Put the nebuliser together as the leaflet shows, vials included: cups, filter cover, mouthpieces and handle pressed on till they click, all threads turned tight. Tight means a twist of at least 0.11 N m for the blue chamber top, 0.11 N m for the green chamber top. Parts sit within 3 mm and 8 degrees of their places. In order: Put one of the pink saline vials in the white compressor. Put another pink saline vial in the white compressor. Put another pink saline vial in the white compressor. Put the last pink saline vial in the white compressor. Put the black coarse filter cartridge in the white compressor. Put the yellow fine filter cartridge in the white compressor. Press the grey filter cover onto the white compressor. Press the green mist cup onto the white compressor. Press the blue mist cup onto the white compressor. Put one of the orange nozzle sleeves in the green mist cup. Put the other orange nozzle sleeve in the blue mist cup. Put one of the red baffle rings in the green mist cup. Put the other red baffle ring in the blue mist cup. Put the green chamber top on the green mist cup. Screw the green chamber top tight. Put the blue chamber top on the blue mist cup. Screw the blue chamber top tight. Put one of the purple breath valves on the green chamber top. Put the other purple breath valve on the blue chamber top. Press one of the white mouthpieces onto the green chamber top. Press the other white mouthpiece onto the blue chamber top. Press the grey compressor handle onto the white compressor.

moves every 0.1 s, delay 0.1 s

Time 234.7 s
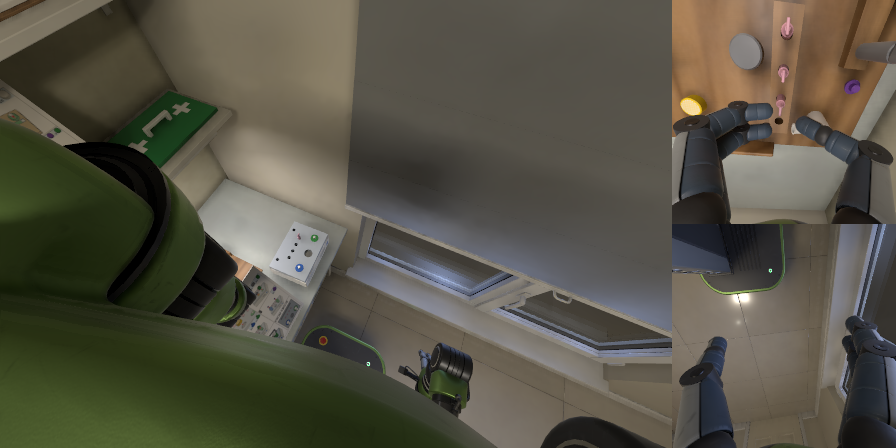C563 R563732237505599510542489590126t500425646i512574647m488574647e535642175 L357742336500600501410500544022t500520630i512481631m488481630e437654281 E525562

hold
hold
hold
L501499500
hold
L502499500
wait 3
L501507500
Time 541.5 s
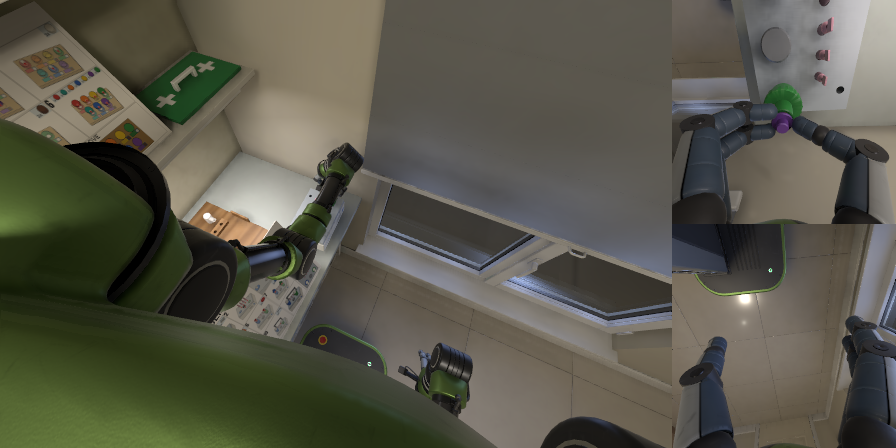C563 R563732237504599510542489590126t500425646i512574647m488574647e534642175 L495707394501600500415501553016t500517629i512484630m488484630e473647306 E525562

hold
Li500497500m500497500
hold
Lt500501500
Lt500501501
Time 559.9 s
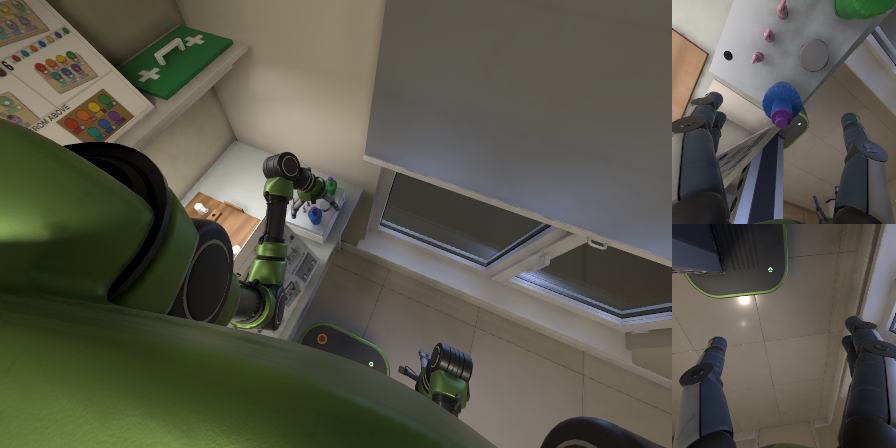C563 R563732237504599510542489590126t500425646i512574647m488574647e534642175 L483687362500600499599500512126t500575646i512427647m488427647e457656279 E525562

L503477519500499503500
L506482535499498505500
L507486547498498508500t500496500i500504500m500504500
L505482556497498509500t500488500i500512500m500512500
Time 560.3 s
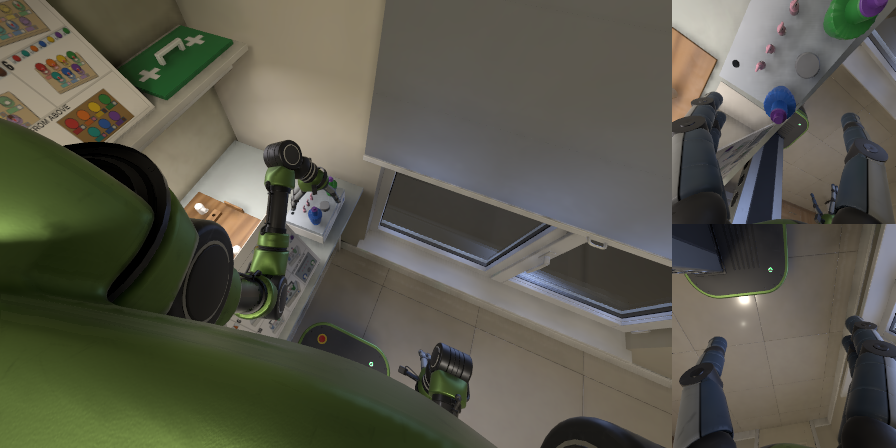C562 R563732237505599510542489590126t500425646i512574647m488574647e534642175 L484681369496600499599504514126t500575646i512427647m488427647e459654290 E525562

L500475558496498509500m500512500
L492472555494499507500t500489499i500510499m500511499
L483477551491499505500t500489499i500510499m500511499
L471493548488500502500t500489500i500511500m500511500
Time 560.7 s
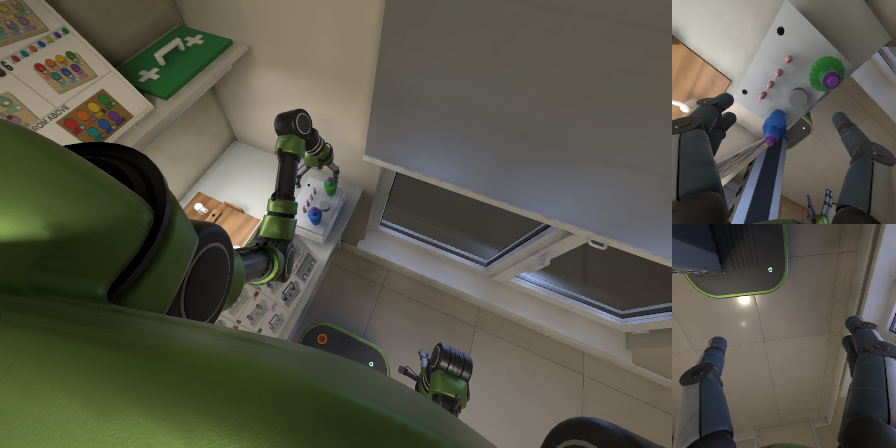C563 R563732237504599510542489590126t500425646i512574647m488574647e534642175 L484674387487599493598514515104t500561646i512440647m488441647e462646311 E525562

L460511545486500499500t500488500i500512500m500512500
L448527539486497497500t500487500i500512500m500513500
L439536531488495495500t500488500i500512500m500512500
L432539521492491495500t500488500i500512500m500512500
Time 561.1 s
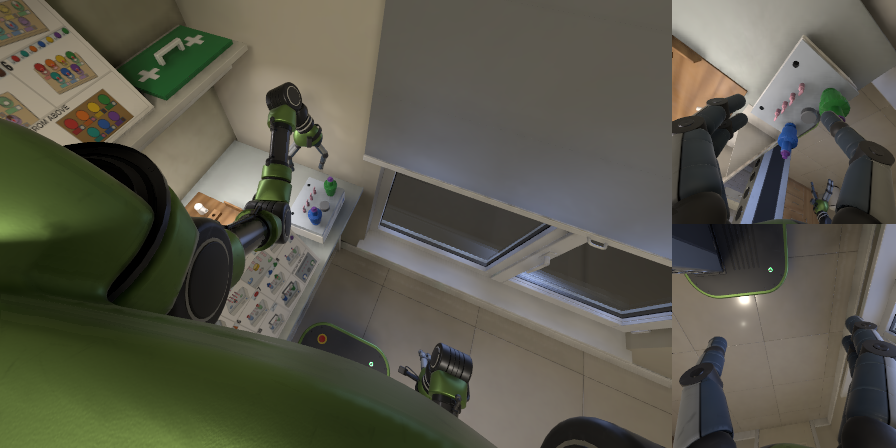C563 R563732237504599510542489590126t500425646i512574647m488574647e534642175 L471678402488597477598516514075t500547645i512454647m488456646e456635328 E525562

L427538513497489495500t500488500i500512500m500512500
L423535506501486496500t500489500i500512500m500511500
L422532502503485498500t500496500i500503500m500503500
L421529498505484499500t500498500i500502500m500502500
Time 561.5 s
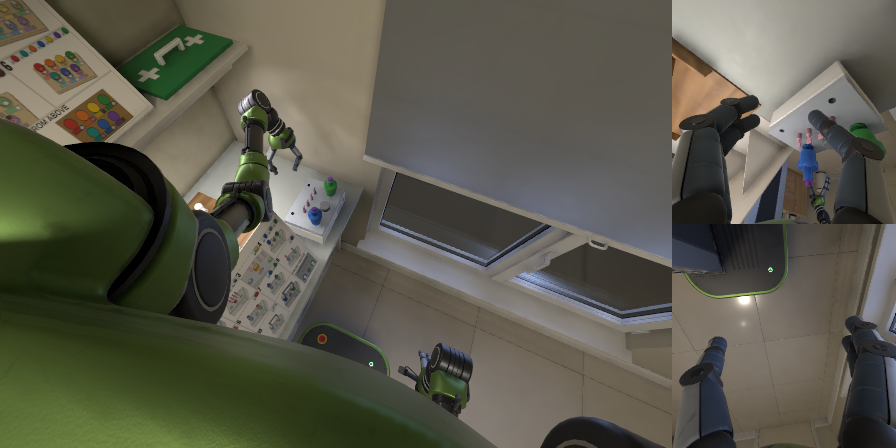C563 R563732237504599510542489590126t500425646i512574647m488574647e534642174 L448690406497596471596511526048t500533646i512468647m488469647e444630332 E525562

L420525495506483501500t500498500i500502500m500502500
L419521490507483502500t500494499i500505499m500505499
L418518486507482502500t500498500i500501500m500501500
L418514482508482502500t500495499i500504499m500503499
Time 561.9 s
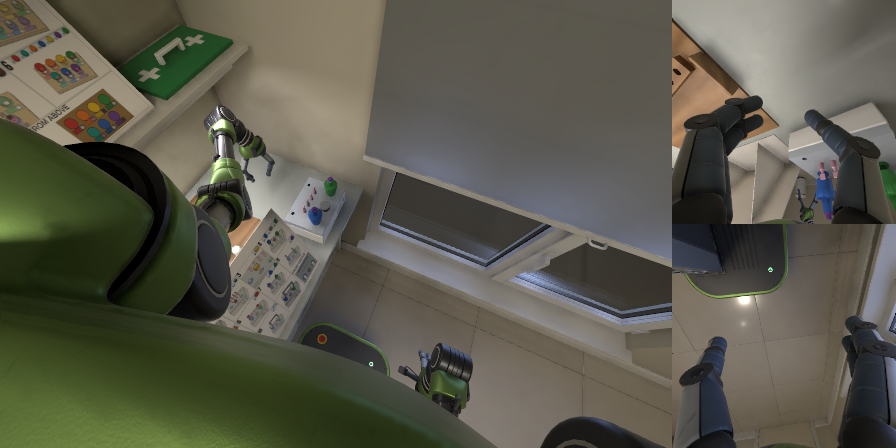C563 R563732237505599510542489590126t500425646i512574647m488574647e535642174 L422699405502597477590509544042t500530645i512470646m488471646e432630329 E525562

L419509479508482503500t500501500i500500501m500499500
L419505475509482503500
L421500472509482504500m500499501
L425497470509483504500
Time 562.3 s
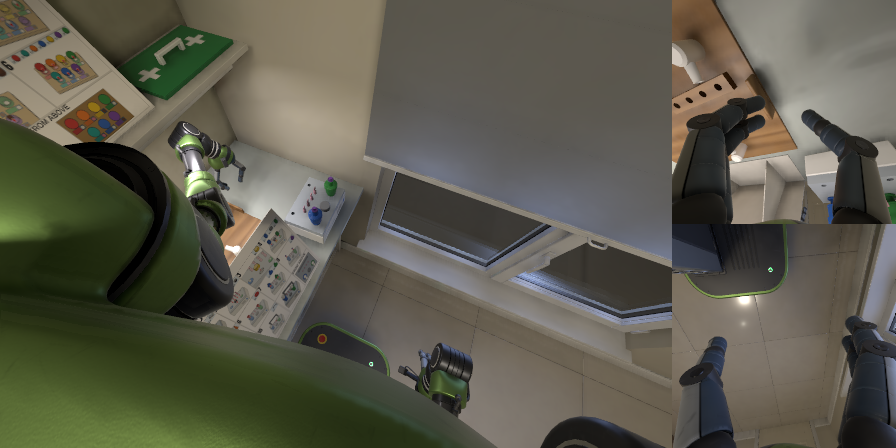C563 R563732237505599510542489590126t500425646i512574647m488574647e535642175 L396702399503599486579506562041t500529645i512471647m488471646e422632321 E525562

L431496469509484503500
L441498469508486503500
L450501472507488503500
L464508478505491503500
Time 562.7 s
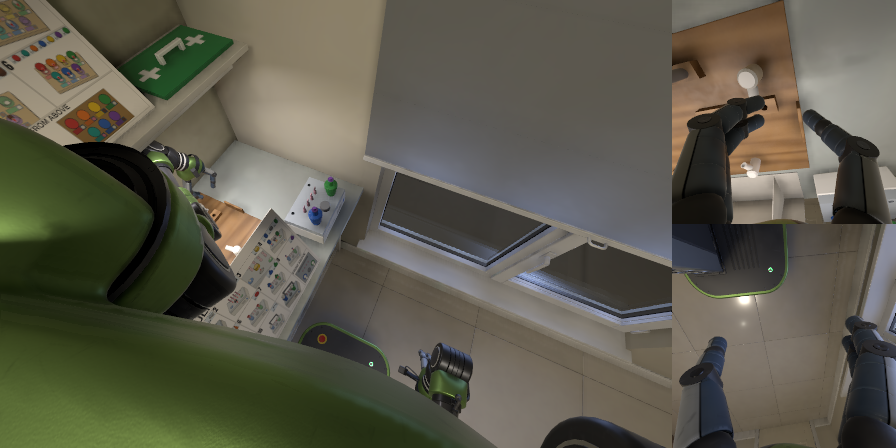C563 R563732237505599510542489590126t500425646i512574647m488574647e535642175 L374701391502600496566501575042t500530645i512471647m488471647e416635313 E525562

L476514483503494502500
L487517490
L494516495
L498511498
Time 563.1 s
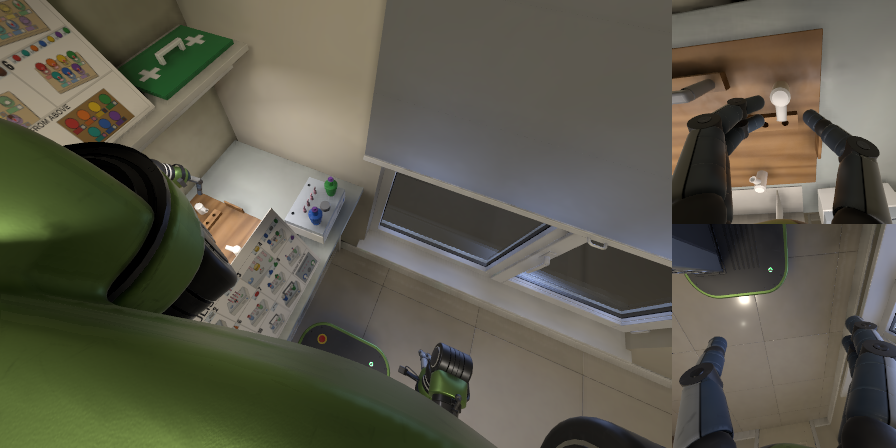C563 R563732237505599510542489590126t500425646i512574647m488574647e535642175 L366706386500600500561500579042t500530645i512471647m488471647e414635311 E525562

hold
L501502499
hold
hold
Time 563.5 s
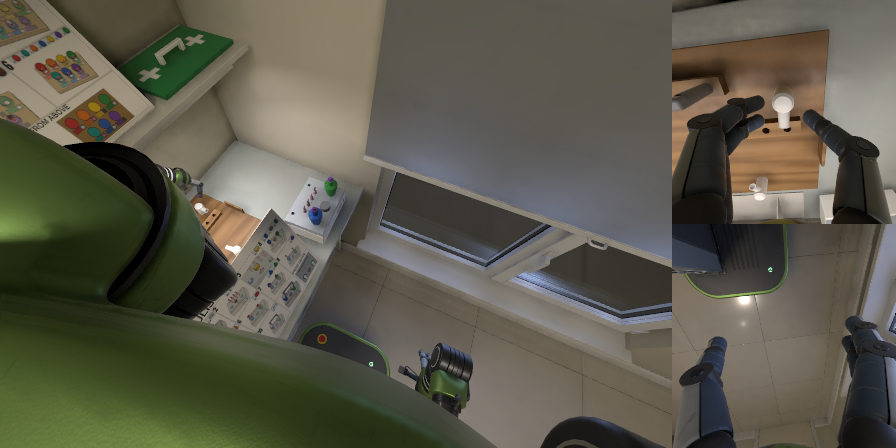C563 R563732237505599510542489590126t500425646i512574647m488574647e535642175 L365708386500600500561500579042t500530645i512471647m488471647e414635311 E525562

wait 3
L501498499
hold
hold
L501499499
hold
hold
L501507498
L502515498
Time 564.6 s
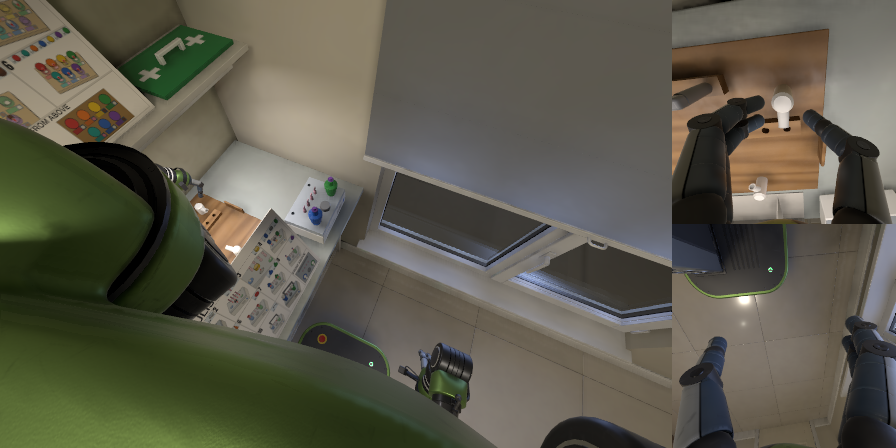C563 R563732237505599510542489590126t500425646i512574647m488574647e535642175 L366709386500600500561500579042t500530645i512471647m488471647e414635311 E525562

L502523498
L502526498
L501525499
L500520499
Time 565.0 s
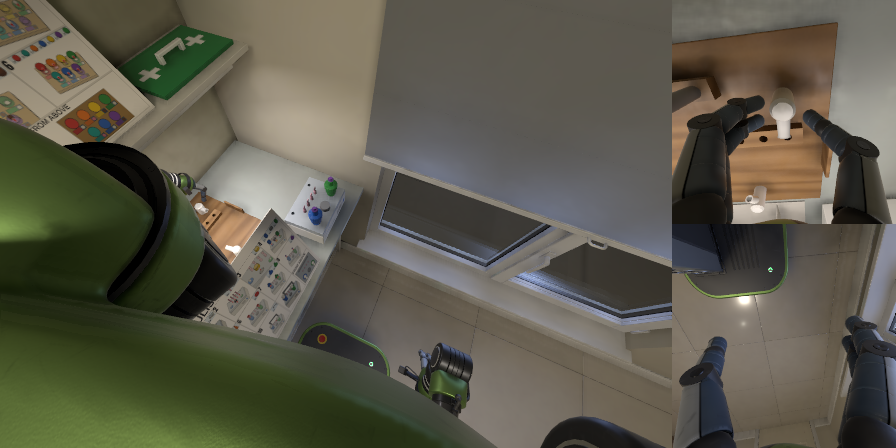C563 R563732237505599510542489590126t500425646i512574647m488574647e535642175 L366717385500600500561500579042t500530645i512471647m488471647e412633313 E525562

L500512499
hold
hold
Lt500497501i500505500m500505500
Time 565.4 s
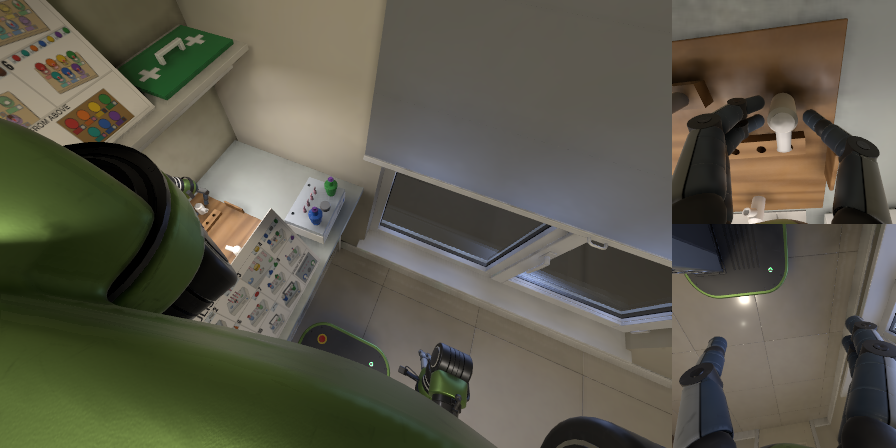C563 R563732237505599510542489590126t500425646i512574647m488574647e535642175 L366720385500600500561500579042t500530645i512471647m488471647e411631314 E525562

Lt500489501i500512500m500512500
hold
Lt500496499i500504499m500503499
Lt500498499i500502499m500503499
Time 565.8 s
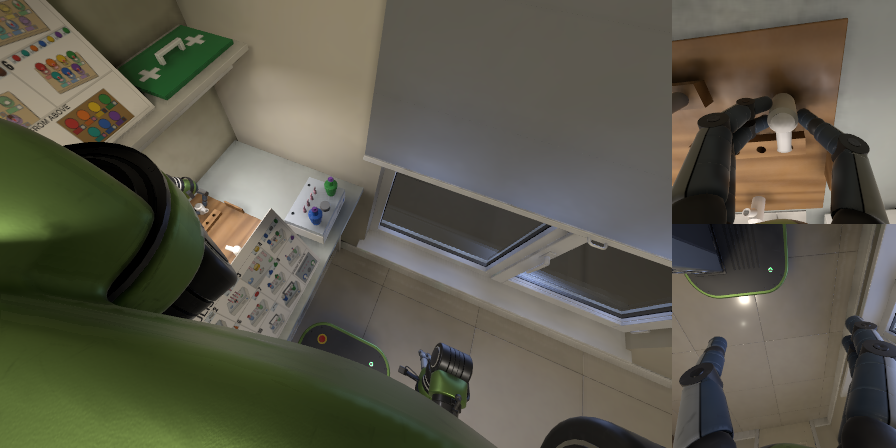C563 R563732237505599510542489590126t500425646i512574647m488574647e535642175 L366720385500600500561500579025t500522646i512480647m488480647e411631314 E525562

Lt500495498i500504498m500503499
Lt500492498i500507499m500506499
Lt500491498m500506499
hold
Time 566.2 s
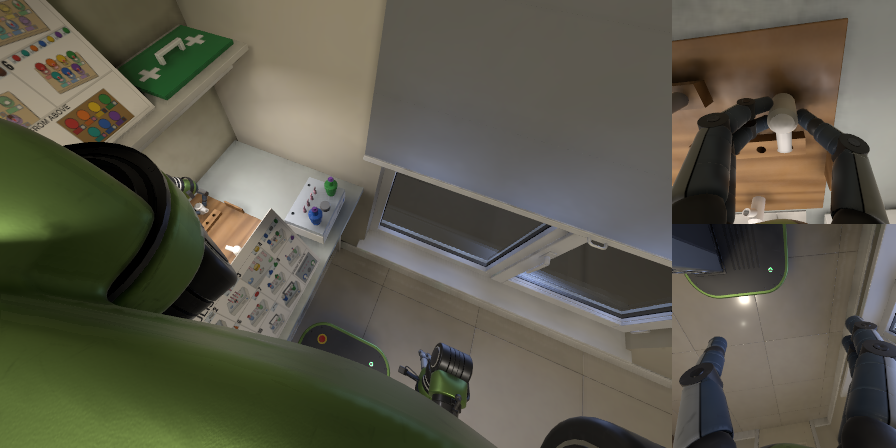C563 R563732237505599510542489590126t500425646i512574647m488574647e535642175 L366720385500600500561500579023t500520645i512480647m488481647e411631314 E525562

Lt500493498i500507498
Lm500506498
hold
hold
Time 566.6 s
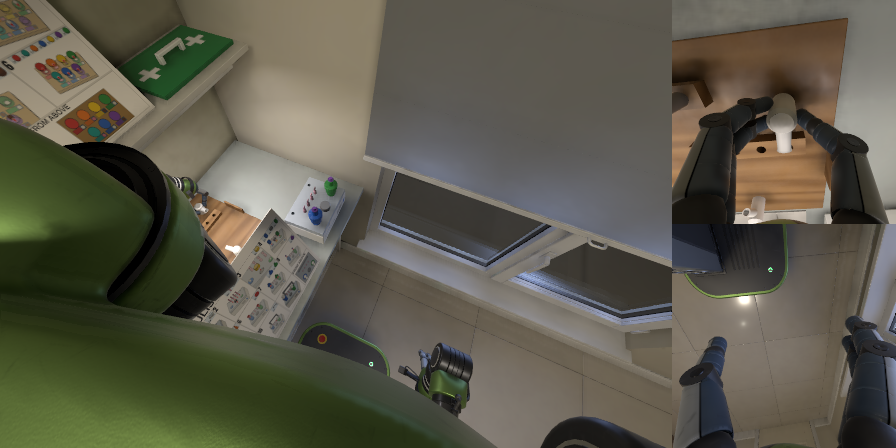C563 R563732237505599510542489590126t500425646i512574647m488574647e535642175 L366720385500600500561500579023t500520645i512480647m488481647e411631314 E525562

L501491500
L503482502500500499500
L513472508499501496500
L526466516498502494500
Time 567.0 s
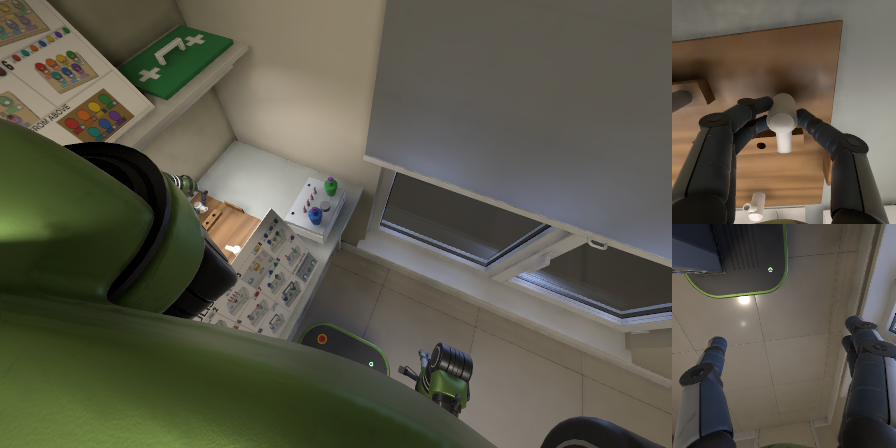C563 R563732237505599510542489590126t500425646i512574647m488574647e535642175 L367716386501600500561499579023t500520645i512480647m488481647e412633313 E525562

L545466526496504490500
L560470532494505488500
L572475534491507487500
L578480532489508487500
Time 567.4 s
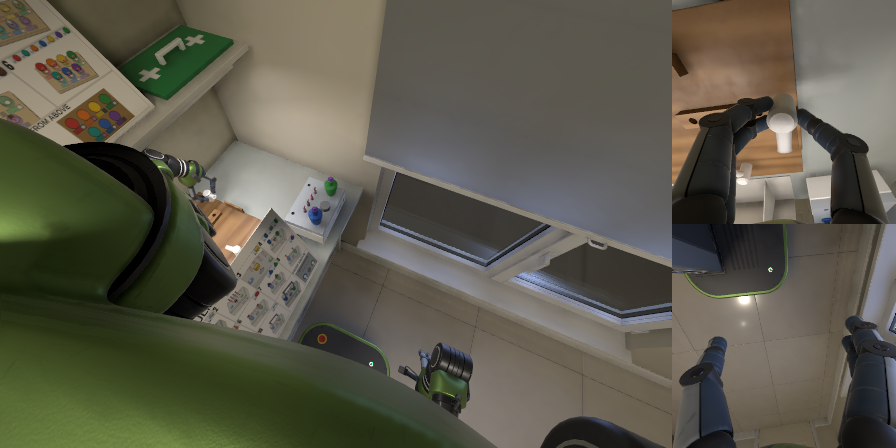C563 R563732237505599510542489590126t500425646i512574647m488574647e535642175 L384706395513599494565497576023t500520645i512480647m488481647e417631319 E525562

L582482528487510489500
L585484522486511491500
L587484516485512495500
L589484511484513498500
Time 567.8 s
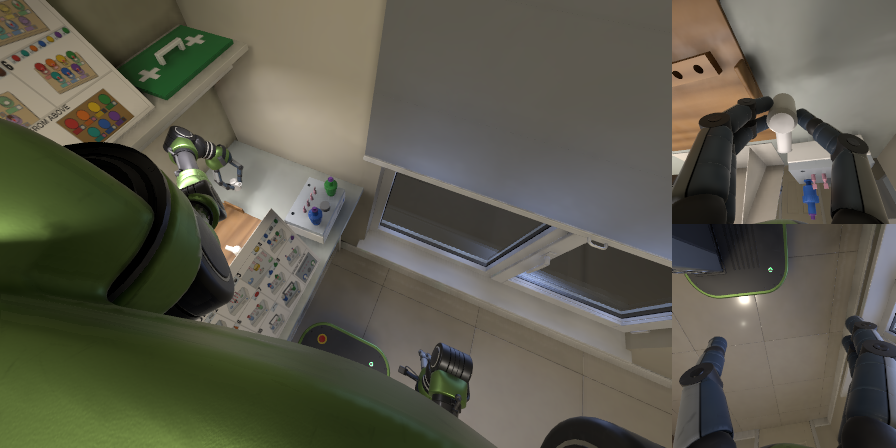C563 R563732237505599510542489590126t500425646i512574647m488574647e535642175 L411701403521595477573501568023t500520645i512480647m488481647e424626329 E525562

L590484506484514503500
L590482503485514508500
L589478502489512515500
L587473501494510520500
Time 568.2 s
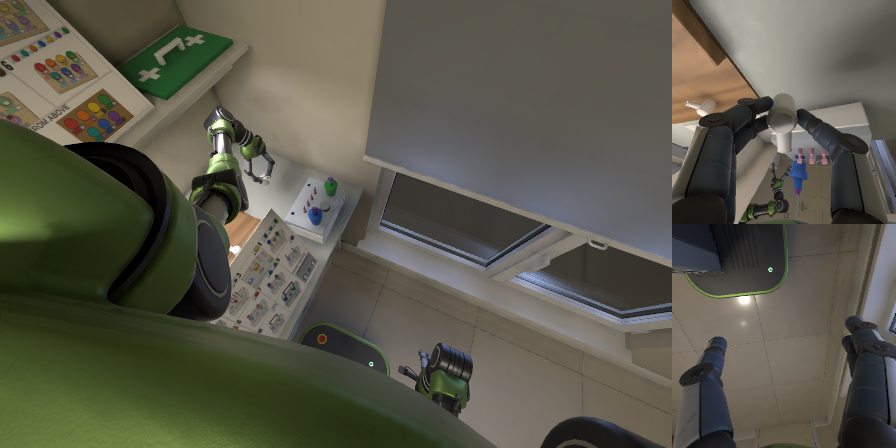C563 R563732237505599510542489590126t500425646i512574647m488574647e535642174 L439696404509591458582517555023t500520645i512480647m488481647e439626335 E525562

L582465500503505524500
L576457498511500526500
L571449493519493522500
L568444488524487516500
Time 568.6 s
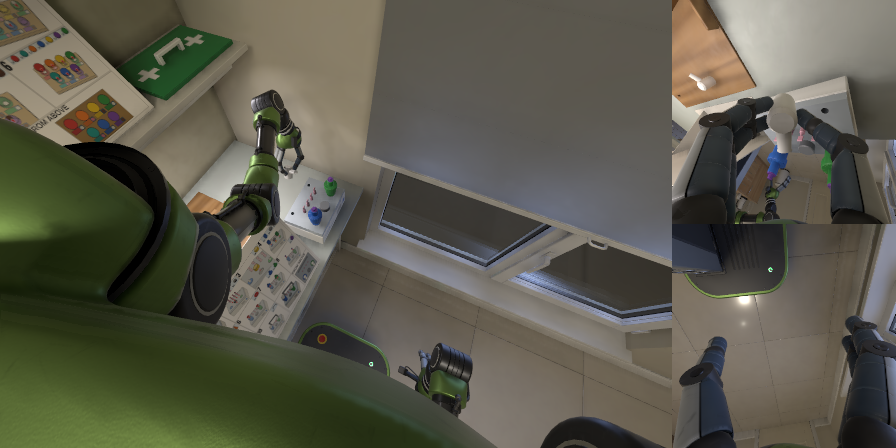C563 R563732237505599510542489590126t500425646i512574647m488574647e534642174 L463683405483592466576535555023t500520645i512480647m488481647e457635328 E525562

L565446483525483505500
L563451481523481496500
L557461480519483489500
L551471481515485486500
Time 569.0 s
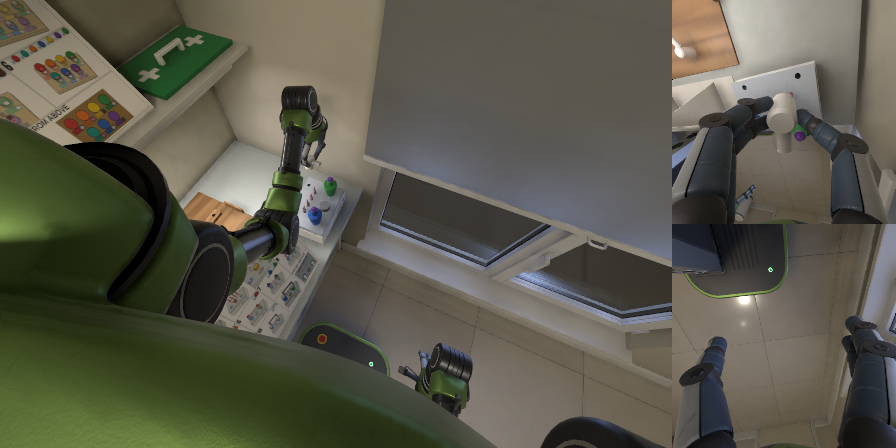C563 R563732237505599510542489590126t500425646i512574647m488574647e534642175 L484668400486598488563518576023t500520645i512480647m488481647e465643316 E525562

L539485482512487487500t500494499m500507498
L528499483509489490500
L517513486506492494500
L509523489504495497500
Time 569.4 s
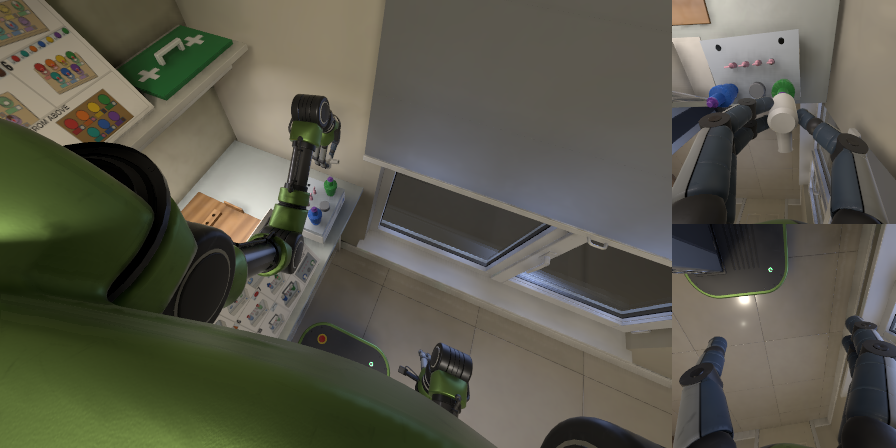C563 R563732237504599510542489590126t500425646i512574647m488574647e534642175 L495666395499600499554502584023t500521646i512481647m488481646e466648307 E525562

L503526493502497498500
L501523496
L500516498
hold
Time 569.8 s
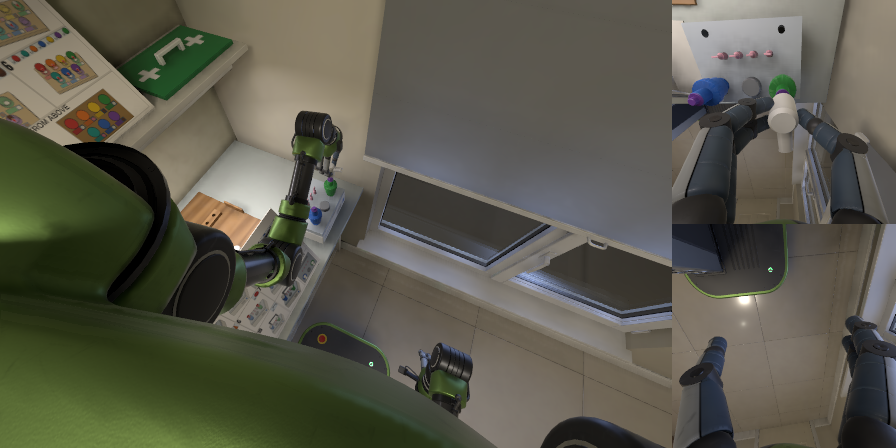C563 R563732237504599510542489590126t500425646i512574647m488574647e534642175 L496673394500600500551500586023t500521646i512481647m488481646e465650302 E525562

L499504499
hold
hold
L500499499
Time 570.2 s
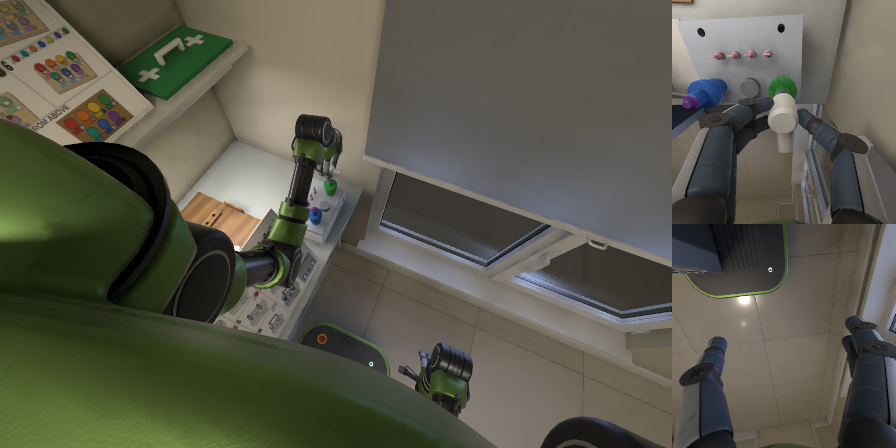C563 R563732237504599510542489590126t500425646i512574647m488574647e534642175 L496674394500600500551500586023t500521646i512481647m488481646e465650301 E525562

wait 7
L498499498
hold
hold
hold
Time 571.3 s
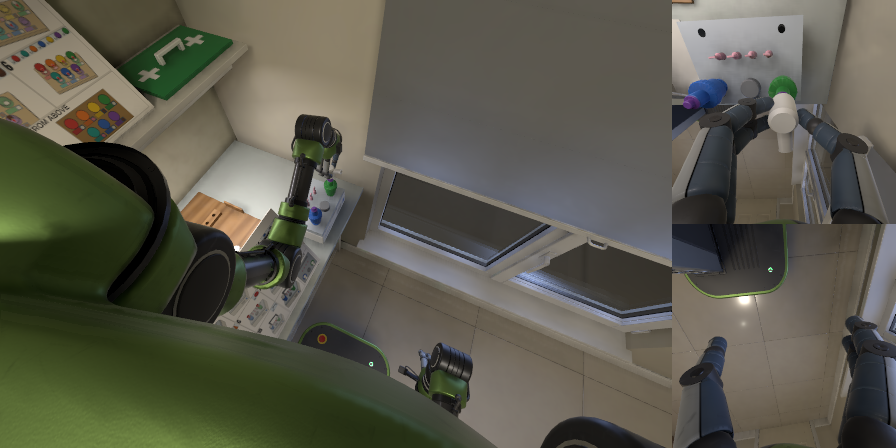C563 R563732237504599510542489590126t500425646i512574647m488574647e534642175 L496674394500600500551500586023t500521646i512481647m488481646e465650301 E525562

hold
L500500499500501500500
L499502498500502500500
L499504498500503499500
L499505498t500493498i500505499
L499506498
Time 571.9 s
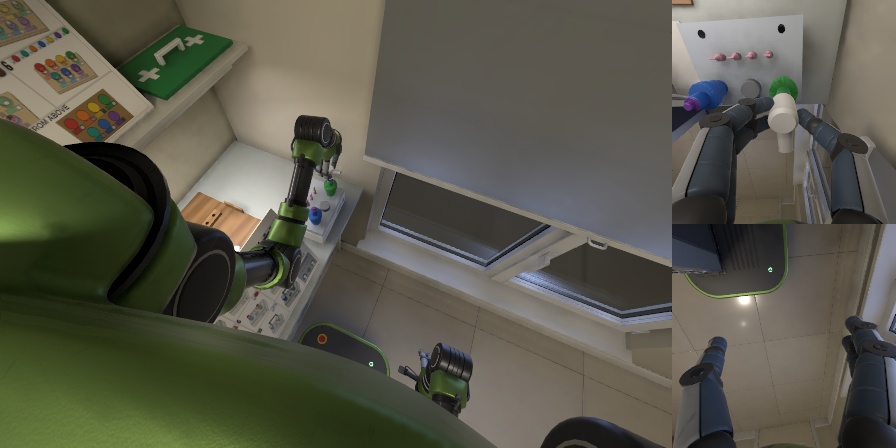C563 R563732237504599510542489590126t500425646i512574647m488574647e534642175 L496675394501600500553500585023t500521646i512481647m488481646e464650301 E525562

L500506499
L500507499
L500507499
L500507499
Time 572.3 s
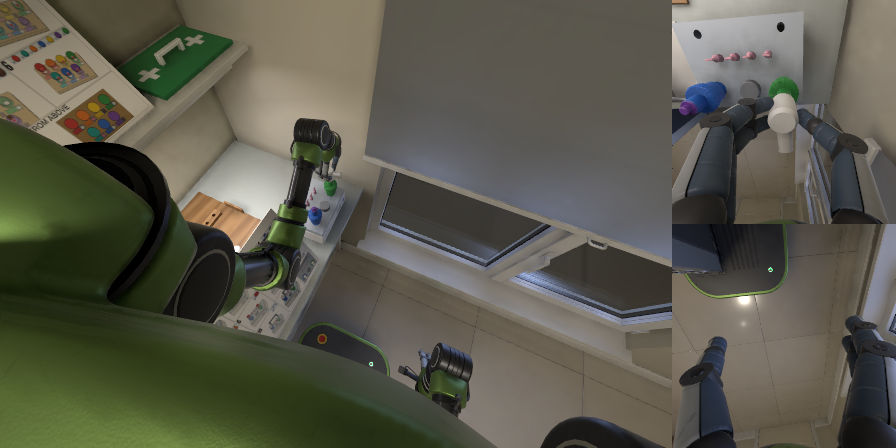C563 R563732237504599510542489590126t500425646i512574647m488574647e534642175 L496678394501600500554499584023t500521646i512481647m488481646e464651300 E525562

L499507499
L499507498
L499506498
L500505499
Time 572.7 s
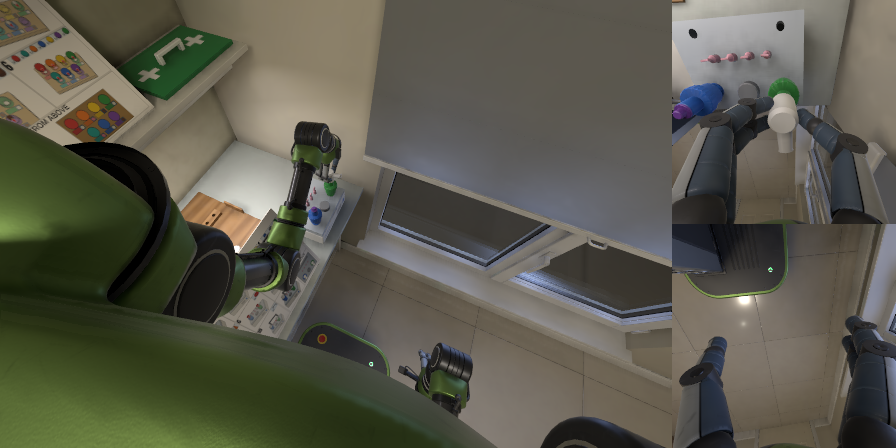C563 R563732237504599510542489590126t500425646i512574647m488574647e534642175 L496680394501600500554499584023t500521646i512481647m488481646e464651299 E525562

L500505499
L500499499
hold
hold
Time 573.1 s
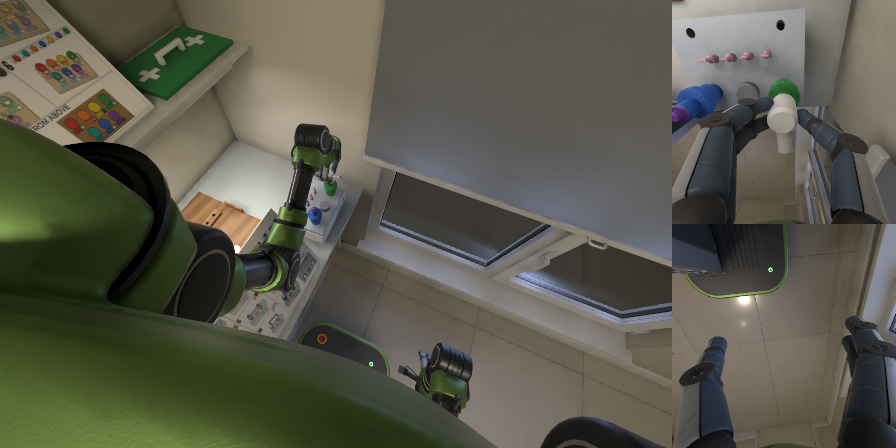C563 R563732237504599510542489590126t500425646i512574647m488574647e534642175 L496681394501600500554499584023t500521646i512480647m488481646e464651299 E525562

hold
hold
hold
Lt500491497i500507498m500508497
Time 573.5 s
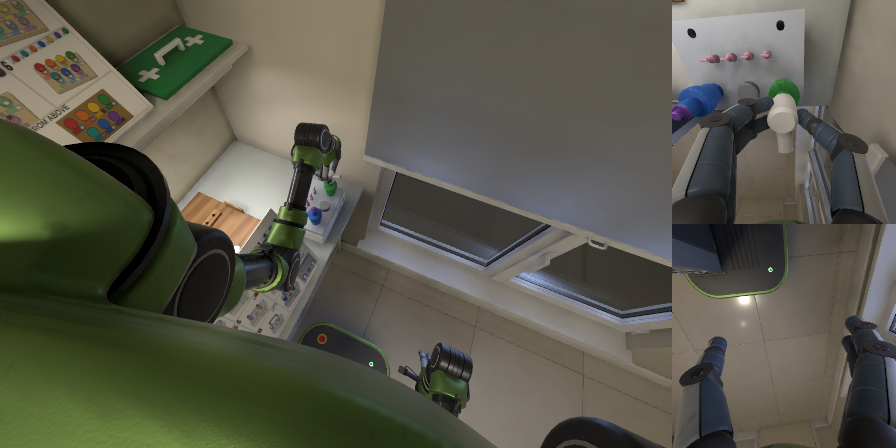C563 R563732237504599510542489590126t500425646i512574647m488574647e534642175 L496680393501600500554499584023t500521646i512480647m488481646e464651299 E525562

L500501499t500484494i500513496m500514495
L500502499t500477490i500519493m500519492
L500504499t500477490
L499504499m500519492
